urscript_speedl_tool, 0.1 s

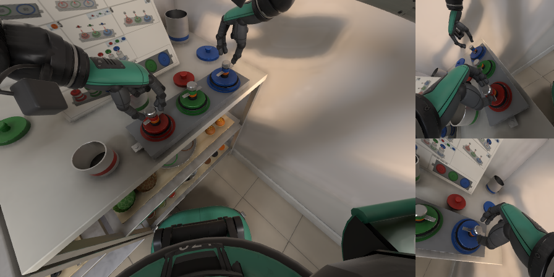R 70 231 418, -4 100 6, -55 -7 83, 35, tips 15 22 124, 24 71 125, 7 72 125, -10 40 66, -22 39 59. L -128 256 219, 6 100 5, -73 8 -67, 31, tips 15 -24 124, 24 -70 125, 6 -70 125, -10 -40 65, -22 -39 58. Base. Camera 349, 3 87 49, 100 -4 0

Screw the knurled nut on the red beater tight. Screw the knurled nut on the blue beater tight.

speedl(in_tool([0.000, 0.000, 0.000, 0.00, 0.00, 0.00]), a=5) # right
rq_move(162) # right
set_thumb([0.000, 0.000, 0.000]) # right
set_index([0.000, 0.000, 0.000]) # right
set_middle([0.000, 0.000, 0.000]) # right
set_ring([0.000, 0.000, 0.000]) # right
set_little([0.000, 0.000, 0.000]) # right
speedl(in_tool([-0.006, -0.003, -0.007, 0.05, -0.01, -0.42]), a=5) # left
rq_move(173) # left
set_thumb([0.000, 0.000, 0.000]) # left
set_index([0.000, 0.000, 0.000]) # left
set_middle([0.000, 0.000, 0.000]) # left
set_ring([0.000, 0.000, 0.000]) # left
set_little([0.000, 0.000, 0.000]) # left
set_base([0.000, 0.000, 0.00])
